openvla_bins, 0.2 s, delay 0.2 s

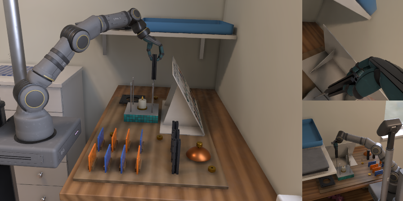R 17 -200 1302, -2 94 35, 100 2 1, 16, tips 13 25 104, 20 54 105, 5 54 105. Base. Camera 1344, 3 -94 -34

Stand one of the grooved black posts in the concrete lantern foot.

128 133 130 128 128 128 3 128 128 128 128 128 128 128 128 128 128 128 128
